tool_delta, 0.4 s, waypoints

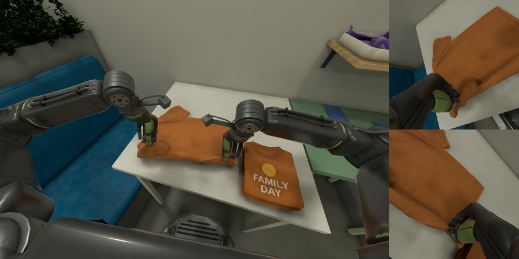R 118 439 245, -7 90 -43, 11 43 89, 0, tips 16 39 125, 21 53 126, 6 51 127, -12 47 122, -28 49 109. L -159 388 280, -5 90 -43, -10 -43 -90, 0, tips 14 -41 125, 21 -53 126, 3 -50 127, -13 -47 122, -28 -49 109. Base. Head 9 49. Camera 492, 0 75 66, 100 0 0

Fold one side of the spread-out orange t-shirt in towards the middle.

R497510500502500500501t504538479i498478490m499486492r500500500l500500500 L505462495498500501500t505461479i498523489m501513493r500500500l500500500 B500500500 E500500
